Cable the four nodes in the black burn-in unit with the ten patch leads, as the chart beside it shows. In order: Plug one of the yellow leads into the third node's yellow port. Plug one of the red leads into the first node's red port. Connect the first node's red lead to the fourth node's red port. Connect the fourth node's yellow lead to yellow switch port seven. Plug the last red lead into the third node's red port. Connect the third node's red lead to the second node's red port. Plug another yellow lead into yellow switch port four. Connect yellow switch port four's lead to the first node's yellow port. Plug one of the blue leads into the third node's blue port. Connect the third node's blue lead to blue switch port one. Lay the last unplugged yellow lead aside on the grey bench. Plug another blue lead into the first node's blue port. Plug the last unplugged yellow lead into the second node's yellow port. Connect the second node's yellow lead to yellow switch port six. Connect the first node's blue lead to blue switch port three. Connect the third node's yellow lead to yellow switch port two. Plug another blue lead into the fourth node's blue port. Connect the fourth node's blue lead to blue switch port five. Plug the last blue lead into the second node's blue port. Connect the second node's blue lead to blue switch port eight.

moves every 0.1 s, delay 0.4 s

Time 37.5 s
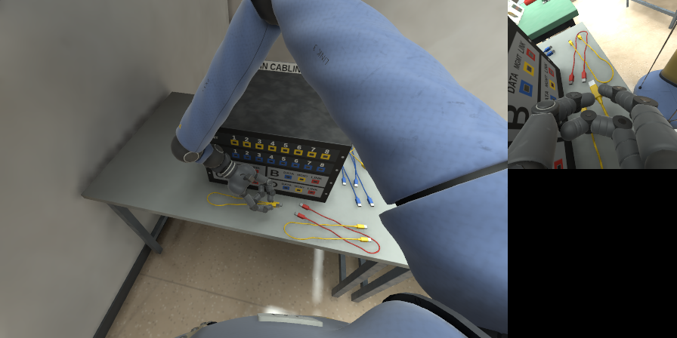C550 R513668353572565478447532422000t500493669i515519677m485475619e511521369 E493549

R498445498501489500500e499452476
R499445498501488499500e500452474
R499445498501488499500e501453472
R499444498501487499500e501452468
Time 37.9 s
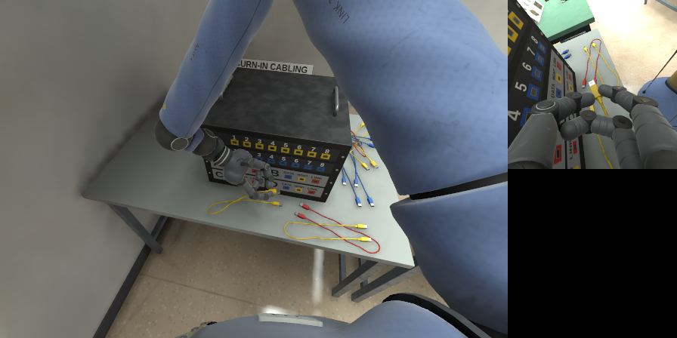C550 R512647354573567490459532415000t500493669i515519677m485475619e511501362 E493549

R499445497501486499500e503454466
R499444497502485498500e504455464
R500445497502485498500e506456462
R500444497502486498500e509456460
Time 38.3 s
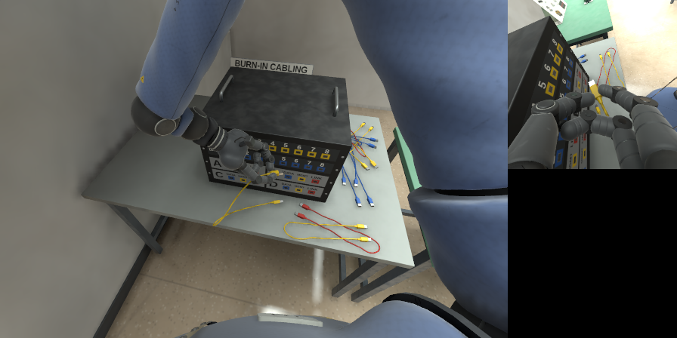C550 R511624354574568505475534409000t500493669i515519677m485475619e512479351 E493549

R499444497503486498500e513458459
R499445497503486498500e517461458
R499446498503487499500e521463458
R498446501503487499500e524466459
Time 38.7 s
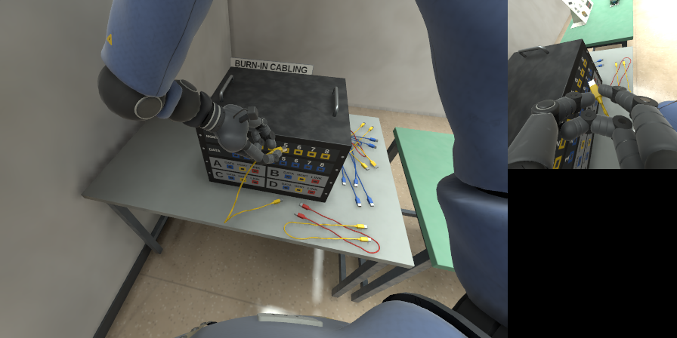C550 R512600354571566523496536407000t500493669i515519677m485475619e515458335 E493549

R496446505503488499500e525469462
R493452511504489499500e522477468
R489457517504488500500e520481471
R487465519503487501500e515480464
